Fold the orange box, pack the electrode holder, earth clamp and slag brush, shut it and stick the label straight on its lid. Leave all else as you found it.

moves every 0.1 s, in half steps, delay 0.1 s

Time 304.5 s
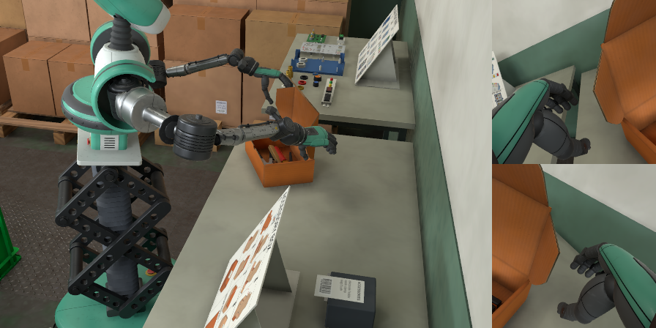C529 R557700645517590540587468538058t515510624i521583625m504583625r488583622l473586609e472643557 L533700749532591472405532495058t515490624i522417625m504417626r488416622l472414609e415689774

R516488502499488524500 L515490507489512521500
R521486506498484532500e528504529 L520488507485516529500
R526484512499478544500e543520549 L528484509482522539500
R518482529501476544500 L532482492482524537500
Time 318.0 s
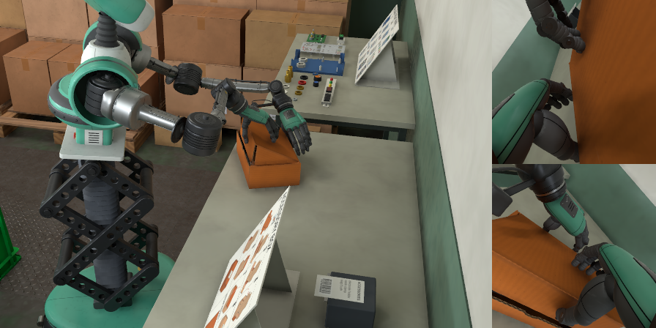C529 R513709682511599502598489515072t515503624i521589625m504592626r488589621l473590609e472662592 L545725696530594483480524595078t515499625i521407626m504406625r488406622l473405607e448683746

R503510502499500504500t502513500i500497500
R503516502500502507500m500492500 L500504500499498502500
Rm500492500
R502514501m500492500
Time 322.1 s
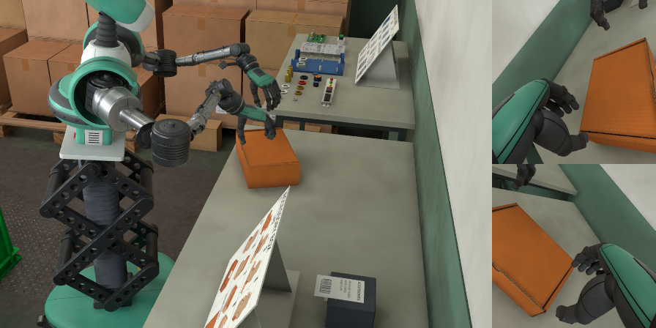C529 R509695658513599506591486540068t515506624i521588625m504588626r488589621l473590609e455654564 L511697725515598489431518570038t515479624i521427625m504425625r488424622l473422609e418680784

R502502501 L395500472504468518500
L400508436506474515500
L406512422507478513500
L428510437506484512500m500500499
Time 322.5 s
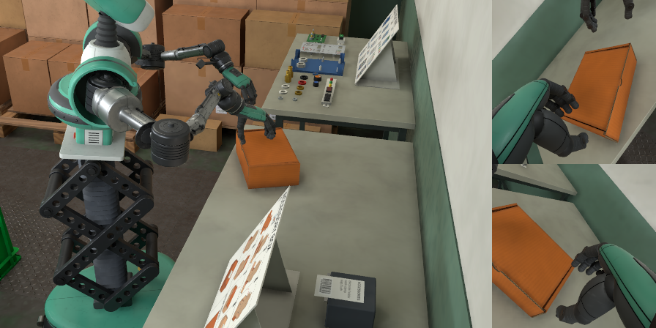C529 R509696658513599506591486540068t515506624i521588625m504588626r488589621l473590609e455654564 L490698714507600495417508555041t515481624i521425625m504425626r488424622l473422609e410678788

L464506468
hold
hold
hold
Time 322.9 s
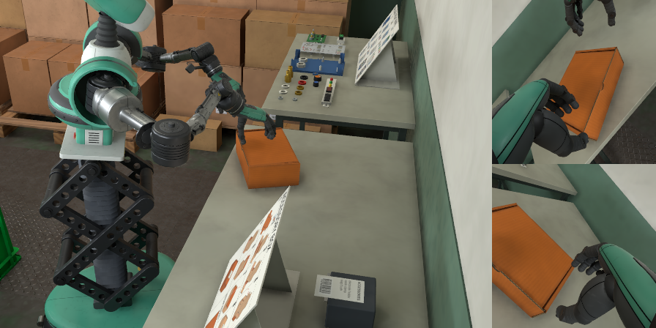C529 R509696658513599506591486540068t515506624i521588625m504588626r488589621l473590609e455654564 L485699710504600497415505552041t515481624i521425625m504425625r488424622l473422609e412680787

B500499498
B501497492
B503494483
B505491474
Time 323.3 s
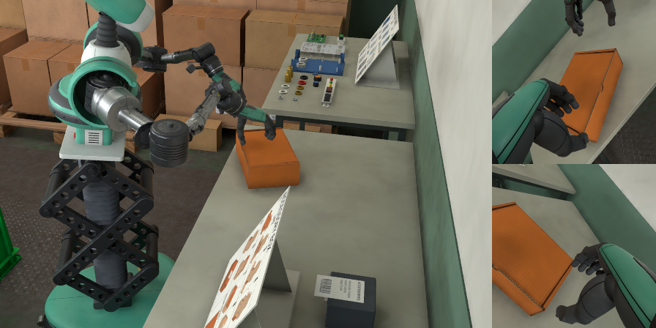C529 R509695655513599505591486538068t515506624i521588625m504588626r488589621l473590609e453654562 L486699707504600497416505554041t515481624i521425625m504425625r488424622l473422609e415680785

L503502500500500500500 B506488465
B507485457
L502500501 B509482449
B510479441
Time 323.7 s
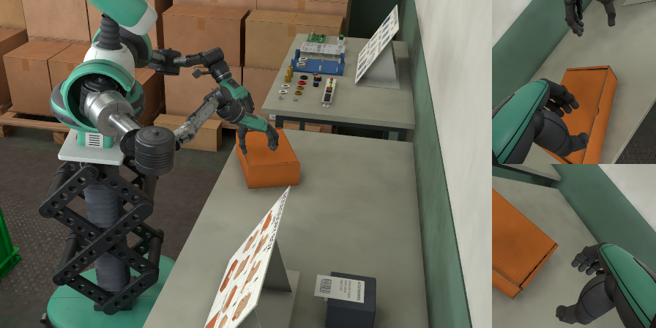C529 R510696635513599504595486527068t515506624i521588625m504588626r488589621l473590609e444654549 L494699690504600496423505564041t515481624i521425625m504425625r488424622l473422609e432680776

B510477434
B511475429
B512473424
B513471420
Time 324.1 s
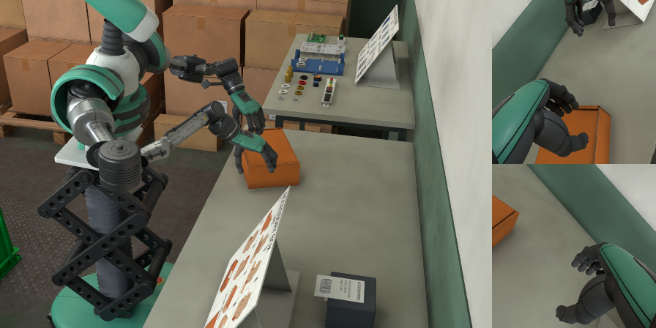C529 R507696601514599501599486507068t515506624i521588625m504588626r488589621l473590609e424654530 L502699658503600496437505578041t515481624i521425625m504425625r488424622l473422609e458680754

B513471417
B513470415
L497498498 B513469413
B513468413
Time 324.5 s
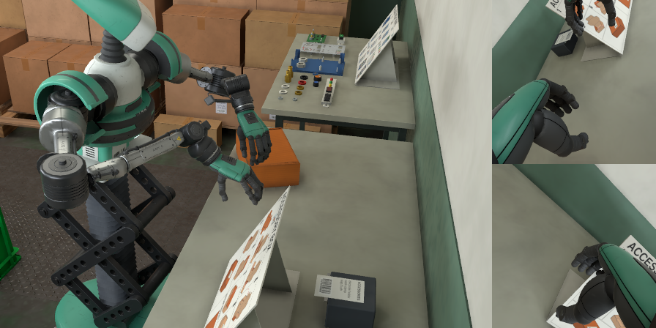C529 R493696562514599498598486483068t515506624i521588625m504588626r488589621l473590609e395654513 L502699618501600495458505591041t515481624i521425625m504425625r488424622l473422609e483680722

B513469414
B512470416
B512471419
B512472423
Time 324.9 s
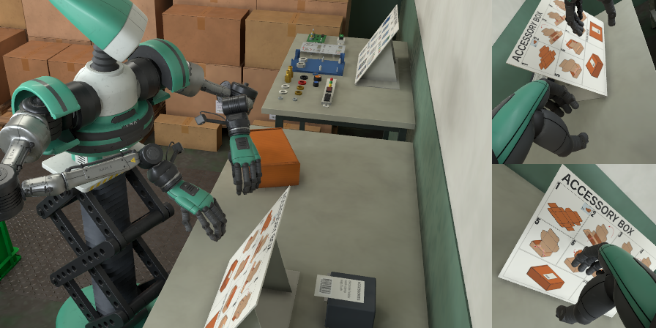C529 R470696527513599495591486460068t515506624i521588625m504588626r488589621l473590609e363654503 L493699580500600495481505598041t515481624i521425625m504425625r488424622l473422609e499680685

B512474428
B511477433
B510479439
B508481447
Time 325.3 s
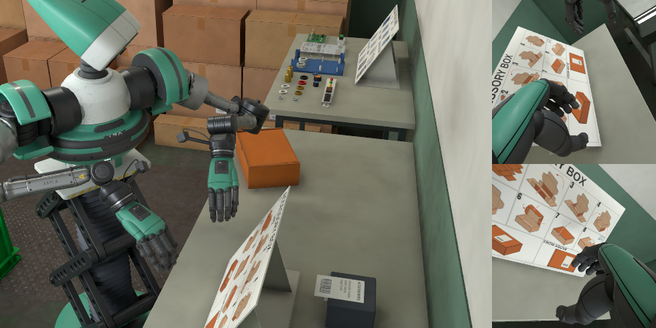C529 R446696503511599492581486443068t515506624i521588625m504588626r488589621l473590609e337654501 L479699551499600495500505600041t515481624i521425625m504425625r488424622l473422609e506680653

B507484455
B506487463
B505490471
B503493480
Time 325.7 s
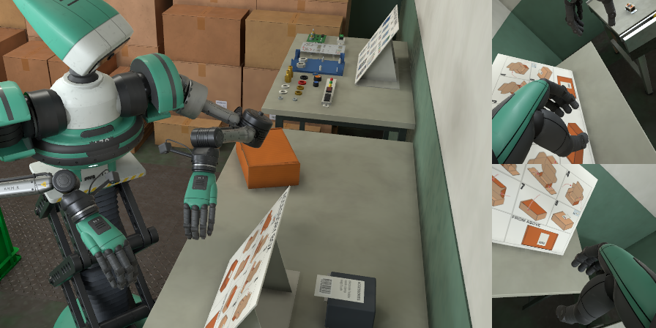C529 R430696492511599491574486435068t515506624i521588625m504588626r488589621l473590609e322654503 L468699536499600495512505599041t515481624i521425625m504425625r488424622l473422609e506680635

B502497490
hold
hold
hold
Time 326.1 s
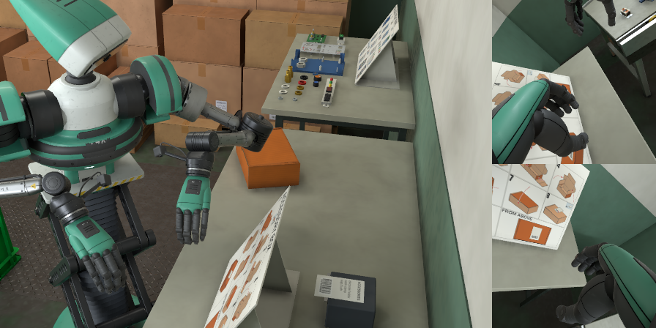C529 R428696491510599491573486433068t515506624i521588625m504588626r488589621l473590609e319654503 L466699534499600495513505599041t515481624i521425625m504425625r488424622l473422609e506680632

hold
hold
hold
Le486526495
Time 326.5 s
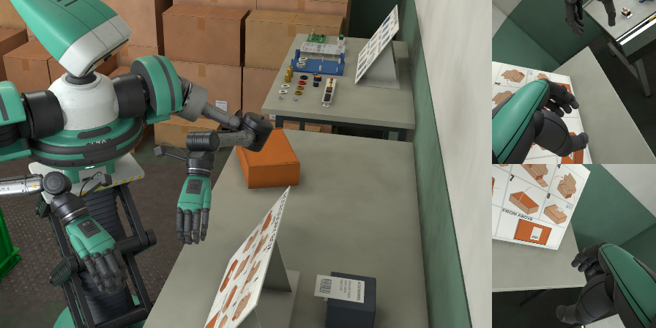C529 R428696491510599491573486433068t515506624i521588625m504588626r488589621l473590609e319654503 L466699534499600495513505599041t515481624i521425625m504425625r488424622l473422609e506680632

Le472550491
Le461562485
Le457560484
Le452560481
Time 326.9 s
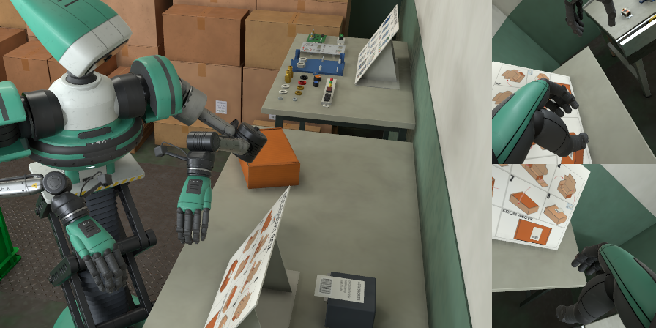C529 R428696491510599491573486433068t515506624i521588625m504588626r488589621l473590609e319654503 L466699534498600495514505599041t515481624i521425625m504425625r488424622l473422609e499691630

L516500522498498499500e464542518
L541502562494498501500e484510586
L562502593490498500500e493480641
L566502604490498500500e469484648
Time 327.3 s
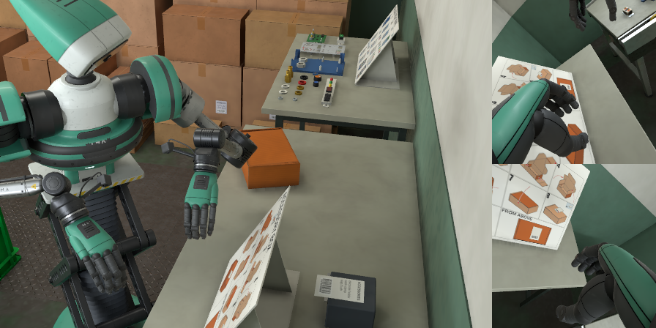C529 R428696491510599491573486433068t515506624i521588625m504588626r488589621l473590609e319654503 L473699544498600491512509599041t515481624i521425625m504425625r488424622l473422609e494694644

L566502604490498500500e437500634
L567504600492498501500e415514611
L567504600492496501500e402520588
L567504602490496500500e395522568
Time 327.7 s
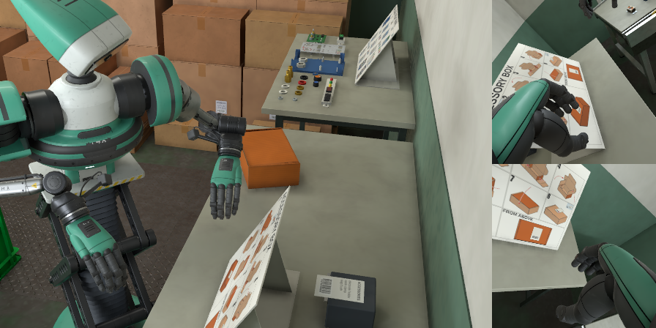C529 R428696491510599491573486433068t515506624i521588625m504588626r488589621l473590609e319654503 L487699564498599483511517598041t515481624i521425625m504425625r488424622l473422609e478696668

L567504607490496500500e399520549
L565504606493498500500e414516532
L565504603492498501500
L566504601492498501500
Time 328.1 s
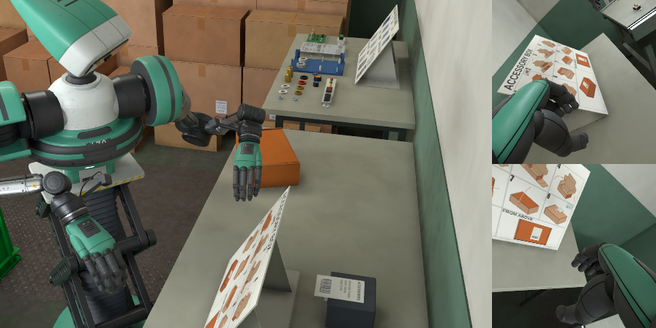C529 R428696491510599491573486433068t515506624i521588625m504588626r488589621l473590609e319654503 L500700586498597476509524597041t515481624i521425625m504425625r488424622l473422609e459700676

L569504601489496501500
L569504601489498501500
L574504590489498501500
L586504572487496500500
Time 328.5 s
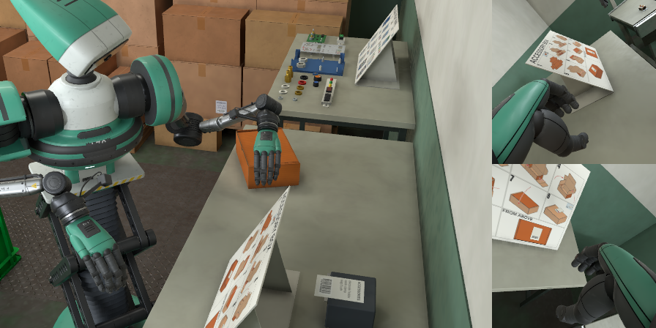C529 R428696491510599491573486433068t515506624i521588625m504588626r488589621l473590609e319654503 L515700606499595468507532594041t515481624i521425625m504425625r488424622l473422609e454700677

L594502529484496501500
L593500478484496501500
L587498433486496502500
L578498411487496500500
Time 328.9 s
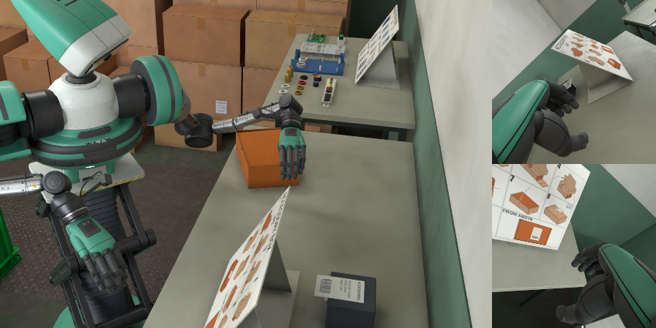C529 R428696491510599491573486433068t515506624i521588625m504588626r488589621l473590609e319654503 L533700604499591458504542591041t515481624i521425625m504425625r488424622l473422609e467700672

L570496403487496500500
L561496401487496500500
L551496401488496499500
L537498402490498500500e546492457
